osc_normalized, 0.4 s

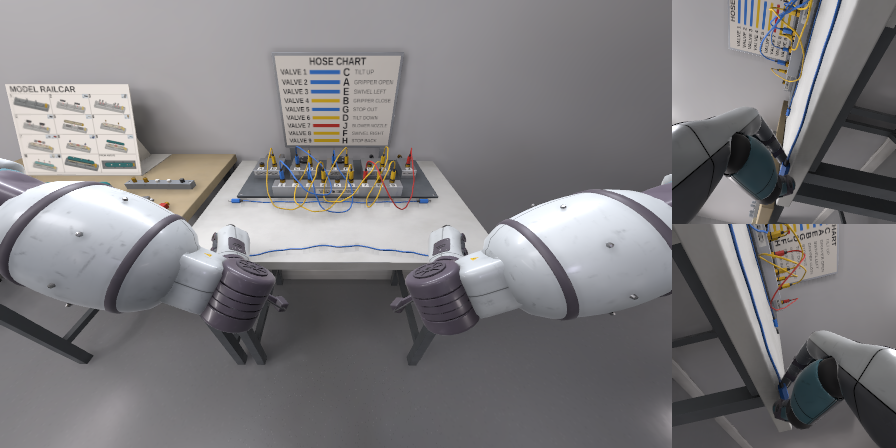R 612 -302 861, 25 -73 -64, 93 1 36, 9, tips 21 38 153, 23 80 155, 9 54 90. L 612 288 862, 25 73 -64, -94 1 -35, 8, tips 21 -38 153, 23 -79 155, 9 -54 92. Base. Head 0 40. Camera 255 0 1271, 77 0 -64, 0 -100 0

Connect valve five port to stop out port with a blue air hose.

[-0.015, -0.007, -0.001, -0.013, -0.020, -0.011, 0.98, -0.001, 0.002, 0.000, 0.004, -0.021, 0.000, 0.000, -0.001, 0.004, -0.012, 0.007, 0.005, 0.014, -0.020, 0.010, 0.91, -0.003, -0.004, 0.000, 0.001, 0.018, -0.001, 0.000, 0.000, 0.000, 0.000, 0.000, 0.000, 0.000, 0.000]
